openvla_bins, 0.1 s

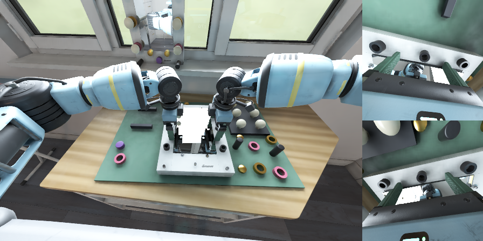R 144 24 511, -1 65 76, -3 76 -65, 110. L -36 22 515, 2 65 76, 3 -76 65, 110. Base. Camera 458, 0 -67 -74

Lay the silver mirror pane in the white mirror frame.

129 128 128 128 129 128 255 127 128 128 128 128 128 255 128 128 128
